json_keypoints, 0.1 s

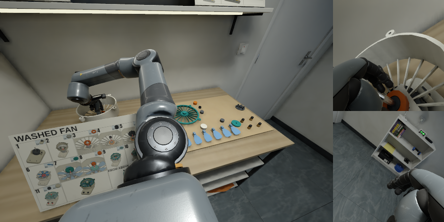R 436 -267 267, -1 0 -100, 100 1 -1, 96, tips 17 -13 122, 29 106 123, 6 107 125, -18 107 121. L -201 692 109, 2 0 -100, 19 -98 0, 58, tips 17 -6 123, 27 -80 125, 6 -82 124, -13 -40 64. Base. Head 76 40. Camera 71 82 552, 19 75 -64, 97 -24 0
{"right": {"points": [436.6, -267.2, 386.8, 378.0, -267.7, 267.1, 494.0, -267.1, 266.5], "thumb": [16.9, -12.7, 121.9], "index": [29.1, 106.0, 123.5], "middle": [5.6, 107.0, 124.6], "ring": [-18.0, 106.8, 121.1]}, "left": {"points": [-202.7, 692.1, 229.2, -193.4, 653.9, 109.2, -208.0, 730.9, 109.2], "thumb": [17.2, -6.2, 123.4], "index": [26.6, -80.1, 124.9], "middle": [5.6, -82.0, 124.1], "ring": [-13.1, -39.8, 64.5]}, "base": [0.0, 0.0, 0.000], "head": [1.327, 0.691]}

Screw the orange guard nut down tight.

{"right": {"points": [436.5, -266.7, 387.1, 377.9, -267.2, 267.4, 493.9, -266.6, 266.8], "thumb": [16.8, -12.7, 121.9], "index": [29.1, 105.9, 123.5]}, "left": {"points": [-204.4, 691.8, 243.7, -195.5, 656.0, 123.8, -209.3, 727.8, 123.6], "thumb": [17.0, -11.4, 123.4], "index": [26.5, -80.4, 125.0], "middle": [5.6, -79.7, 124.7], "ring": [-13.2, -40.0, 66.2]}, "base": [-0.1, 0.0, 0.001]}
